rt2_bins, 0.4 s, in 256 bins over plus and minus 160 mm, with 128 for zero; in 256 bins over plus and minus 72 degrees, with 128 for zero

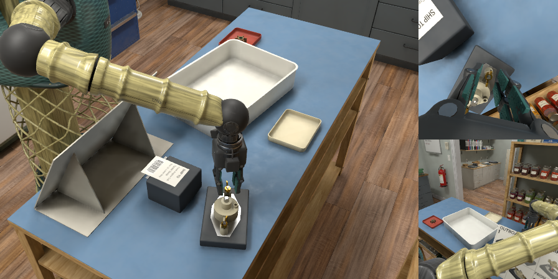R 731 -650 87, 0 0 -100, 95 30 0, 34. Base. Camera 799 -1484 989, -11 74 -67, 99 14 0

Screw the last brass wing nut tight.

0 128 128 129 128 128 128 250 128 128 128
